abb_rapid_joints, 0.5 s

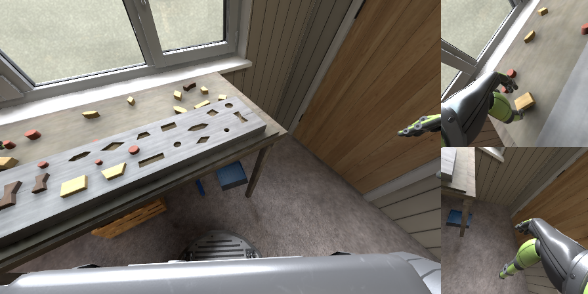R joints 115 113 -75 126 -90 91 -159, 277 -469 161, 1 0 -100, 99 -16 1, 96, tips 15 -12 123, 21 106 124, 4 106 125, -13 107 122, -28 104 102. L joints 93 94 -82 63 106 -68 -37, 378 685 72, 0 0 -100, -100 5 0, 49, tips 15 -15 125, 24 -79 126, 6 -79 125, -10 -40 66, -22 -39 60. Torso joints 242. Base. Head -2 51. Camera 94 -2 426, 63 -3 -78, -4 -100 0
T_ROB_R: MoveAbsJ [114.8,113.2,-75.5,126.4,-89.6,91.0,-158.7], vmax, fine, tool0;
T_ROB_R: g_MoveTo 96.0;
T_ROB_R: Set_thumb [14.9,-12.1,123.1];
T_ROB_R: Set_index [21.1,105.7,124.2];
T_ROB_R: Set_middle [4.0,106.3,125.3];
T_ROB_R: Set_ring [-12.5,106.7,121.6];
T_ROB_R: Set_little [-28.1,104.4,102.2];
T_ROB_L: MoveAbsJ [92.6,94.0,-82.4,63.3,106.3,-68.2,-36.6], vmax, fine, tool0;
T_ROB_L: g_MoveTo 49.2;
T_ROB_L: Set_thumb [14.8,-14.9,124.7];
T_ROB_L: Set_index [23.5,-79.2,125.7];
T_ROB_L: Set_middle [6.4,-79.0,125.5];
T_ROB_L: Set_ring [-9.9,-40.2,65.7];
T_ROB_L: Set_little [-21.5,-39.0,59.7];
Set_torso [242.3];
Set_base [0.0,0.0,0.0];
Set_head [-2.3,51.2];

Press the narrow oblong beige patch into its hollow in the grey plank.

T_ROB_L: MoveAbsJ [90.8,94.6,-84.4,64.2,108.4,-64.9,-37.1], vmax, fine, tool0;
T_ROB_L: g_MoveTo 37.3;
T_ROB_L: Set_thumb [14.9,-20.5,124.7];
T_ROB_L: Set_index [23.5,-70.9,125.7];
T_ROB_L: Set_middle [6.4,-71.6,125.5];
T_ROB_L: Set_ring [-10.0,-40.5,65.5];
T_ROB_L: Set_little [-20.8,-38.9,59.1];
Set_base [0.1,0.1,0.0];
